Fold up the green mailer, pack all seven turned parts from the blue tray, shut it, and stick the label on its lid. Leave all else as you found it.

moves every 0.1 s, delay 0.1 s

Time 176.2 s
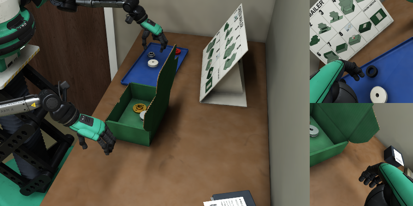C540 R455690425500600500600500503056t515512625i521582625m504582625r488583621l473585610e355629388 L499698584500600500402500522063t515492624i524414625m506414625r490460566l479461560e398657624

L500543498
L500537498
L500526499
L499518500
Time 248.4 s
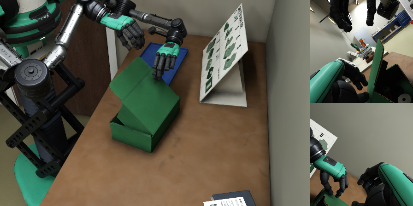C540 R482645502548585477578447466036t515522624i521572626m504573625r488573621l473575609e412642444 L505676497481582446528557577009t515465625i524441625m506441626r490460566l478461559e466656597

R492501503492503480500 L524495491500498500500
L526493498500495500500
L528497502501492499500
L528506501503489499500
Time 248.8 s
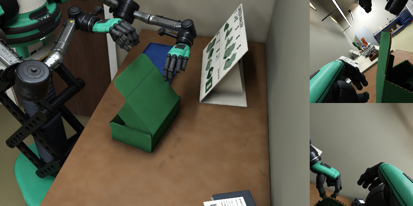C540 R480645502565569468562428469036t515522624i521572626m504573625r488573621l473575609e412642444 L516674494482582445525557578009t515465625i524441625m506441626r490460566l478461559e470653590

L527521496506486499500
L526535491508483499500
L526543488509483498500
L524547488509483498500e499502483
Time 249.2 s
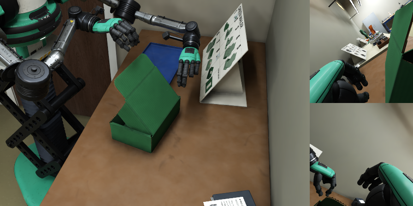C540 R480645502564570468562428469036t515522624i521572626m504573625r488573621l473575609e412642444 L528684492494587450508550586009t515465625i524441625m506441626r490460566l478461559e470653586

L514548488507487499500e497504483
L502548489504491499500
L491538493502496499500
L486523499
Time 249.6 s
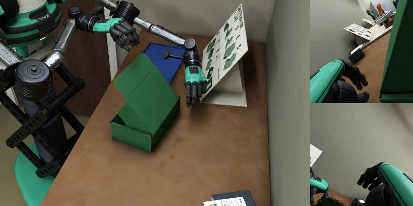C540 R480645502564570468562428469036t515522624i521572626m504573625r488573621l473575609e412642444 L532704488501590457495543590009t515465625i524441625m506441626r490460566l478461559e468656580

L489510503
hold
hold
hold
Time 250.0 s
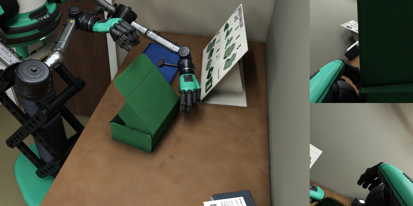C540 R480645502564570468562428469036t515522624i521572626m504573625r488573621l473575609e412642444 L529708488502591458495543590009t515465625i524441625m506441626r490460566l478461559e466658582

hold
hold
R498518501498500496500 L497499501
R497534501496500492500 L495499502
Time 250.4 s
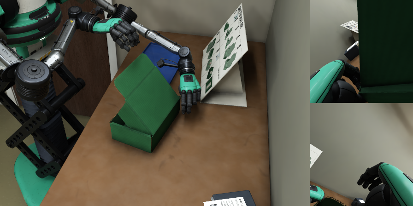C540 R480645502565569468562428469036t515522624i521572626m504573625r488573621l473575609e411642444 L529708488502591458495543590009t515465625i524441625m506441626r490460566l478461559e466659582

R502535498496500493500e493510498
R509525495e496504498
R513519493e497502498 L500500500
R513516493
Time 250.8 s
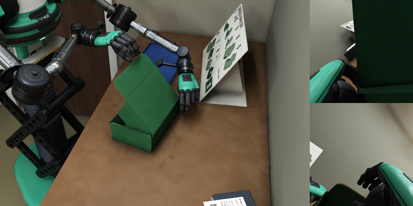C540 R482658501570563465556422472036t515522624i521572626m504573625r488573621l473575609e409646443 L528708489502591458495542590009t515465625i524441625m506441626r490460566l478461559e466659584

R508510496
Lt500501500
hold
hold
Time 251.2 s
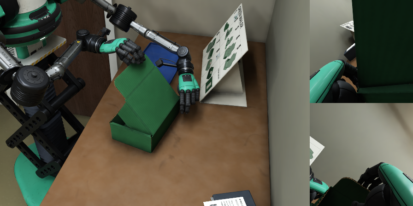C540 R485661500569563465556422472036t515522624i521572626m504573625r488573621l473575609e409646443 L528708489502591458495542590010t515466625i524441625m506441626r490460566l478461559e466659584

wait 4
Rt500506500i500494500m500495500r500495500l500495500
hold
Rt500505500i500493500m500495500r500495500l500495500 Lt501499500
Rt500504500i500493500m500495500r500495500l500495500
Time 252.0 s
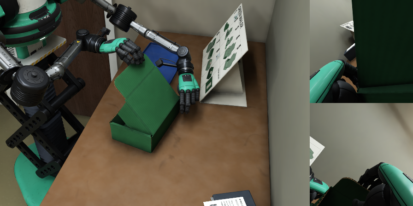C540 R485661500569563465556422472025t515527624i521566626m504568625r488568621l473570609e409646443 L528708489502591458495543590010t515466625i524441625m506441626r490460566l478461559e466659584

Rt500504500i500493500m500495500r500495500l500495500
Rt500504500i500493500m500495500r500495500l500495500
R499499500t500504500i500497499m500495500r500495500l500495500
Rt500504500i500499499m500495500r500495500l500495500
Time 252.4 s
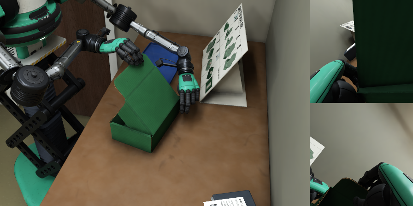C540 R485661500569563465556422472014t515532624i521559626m504561625r488562621l473563609e409646443 L528708489502591458495543590009t515465625i524441625m506441626r490460566l478461559e466659584

Rt500504500m500495500r500495500l500495500 Lt500500499
R500500500t500505500m500495500r500495500l500495500
Rt500505500m500499500r500495500l500495500
Rt500505500r500495500l500495500 Lt500501500
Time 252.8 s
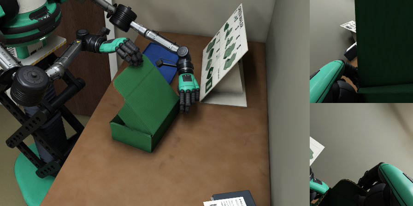C540 R485661499569563465556422472006t515537624i521559625m504557626r487556622l473557609e409646443 L528708489502591458495543590009t515465624i524441625m506441626r490460566l478461559e466659584

Rt500505500r500500499l500496500
Rt500502500m500499500r500499500l500499500
Rt501512495i500494498m500496498r500498499
Rt503524489i499488496m500493497 Lt500501501
Rt504531483i499484494m500491496r501495498l501498499
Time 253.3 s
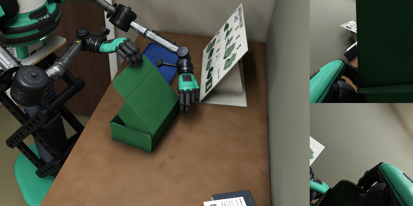C540 R485661500569563465557422472000t515541624i521556624m504556625r487555622l472556610e409646443 L528708489502591458495543590010t515466624i524441625m506441626r490460566l478461559e466659584

Rt504529484i499488494l501497499
Ri499487494l501496499
Rt504529485 Lt500499500
Rm501492496
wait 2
R499500500498500493500
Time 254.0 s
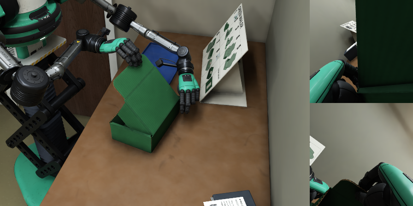C540 R485661500569563465557422473000t515542623i519554624m504555625r488555622l472555610e409646443 L528708489502591458495543590010t515466625i524441625m506441626r490460566l478461559e465659584

R500501500495500488500
R500502500494501485500e498508505
R500503500494501485500e495514506
R500505500493500485500e492518506
